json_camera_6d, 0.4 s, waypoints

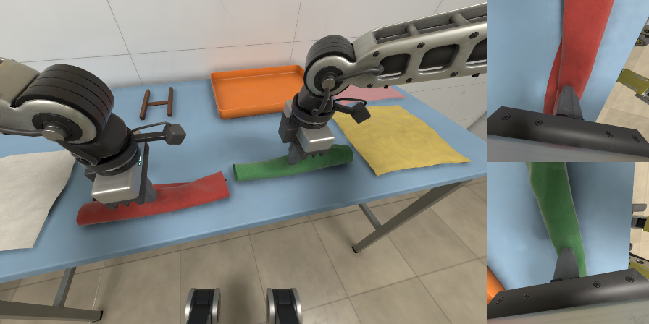R 112 -8 425, -2 59 81, 22 79 -57, 0. L -181 64 361, -3 58 81, 22 80 -56, 0. Base. Head 0 49. Camera 343, 0 -66 -75
{"right": {"position": [0.112, -0.008, 0.425], "rotation": [0.976, -0.165, 0.141, 0.217, 0.794, -0.568], "gripper": 0.000}, "left": {"position": [-0.181, 0.064, 0.361], "rotation": [0.976, -0.161, 0.147, 0.216, 0.797, -0.565], "gripper": 0.000}, "base": [0.000, 0.000, 0.000], "head": [0.000, 0.849]}

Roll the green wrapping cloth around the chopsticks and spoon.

{"right": {"position": [0.111, -0.014, 0.431], "rotation": [0.976, -0.167, 0.139, 0.217, 0.795, -0.567], "gripper": 0.004}, "left": {"position": [-0.182, 0.059, 0.368], "rotation": [0.976, -0.161, 0.147, 0.216, 0.797, -0.564], "gripper": 0.004}, "base": [0.000, 0.000, 0.000], "head": [-0.001, 0.850]}
